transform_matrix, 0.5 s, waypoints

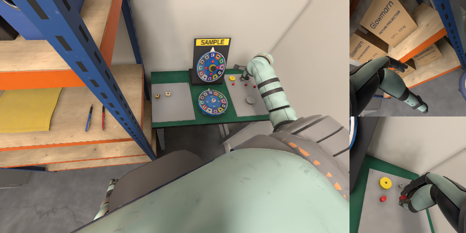R 395 -612 372, 0 -1 -100, 53 -85 1, 5, tips 13 31 104, 20 49 105, 5 46 105. L 177 243 81, -1 0 -100, -100 0 1, 81, tips 13 10 103, 18 -89 104, 3 -90 105. Base. Camera 101 -31 903, 39 -22 -89, -42 -91 4
right matrix: 0.847 0.532 0.003 0.395 0.532 -0.847 -0.006 -0.612 0.000 0.007 -1.000 0.372; gripper: 0.005; thumb: 0.013 0.031 0.104; index: 0.020 0.049 0.105; middle: 0.005 0.046 0.105
left matrix: 0.000 -1.000 -0.005 0.177 -1.000 0.000 0.001 0.243 -0.001 0.005 -1.000 0.081; gripper: 0.081; thumb: 0.013 0.010 0.103; index: 0.018 -0.089 0.104; middle: 0.003 -0.090 0.105
base: 0.000 0.000 0.000

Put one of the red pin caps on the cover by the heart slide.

right matrix: 0.435 0.900 0.000 0.350 0.900 -0.435 0.002 -0.470 0.002 -0.001 -1.000 0.392; gripper: 0.000; thumb: 0.014 0.039 0.101; index: 0.019 0.044 0.103; middle: 0.005 0.042 0.103
left matrix: 0.000 -1.000 -0.005 0.177 -1.000 0.000 0.000 0.243 0.000 0.005 -1.000 0.081; middle: 0.003 -0.089 0.105
